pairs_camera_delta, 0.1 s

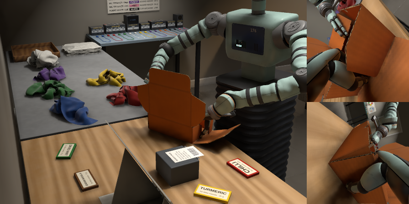R 50 71 1612, -14 99 -10, 69 3 -72, 56, tips 13 18 104, 17 87 105, 2 85 104. L 188 140 1458, -25 96 15, 75 29 -60, 0, tips 14 -25 103, 17 -34 103, 4 -34 102. Base. Camera 686, -2 -93 -37

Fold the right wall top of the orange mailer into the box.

R: position x=-2 y=-1 z=+1 rotation rx=-0.6 ry=+0.3 rz=-0.8 grip=-15 thumb thumb_x=+0 thumb_y=+1 thumb_z=+0 index index_x=+0 index_y=-7 index_z=+2 middle middle_x=+1 middle_y=-8 middle_z=+1 | L: position x=+0 y=+3 z=+0 rotation rx=+0.0 ry=-0.1 rz=+0.0 thumb thumb_x=+5 thumb_y=-25 thumb_z=-10 index index_x=-2 index_y=+13 index_z=-8 middle middle_x=+1 middle_y=+10 middle_z=-8 | base forward=+0 left=+0 turn_left=+0.0
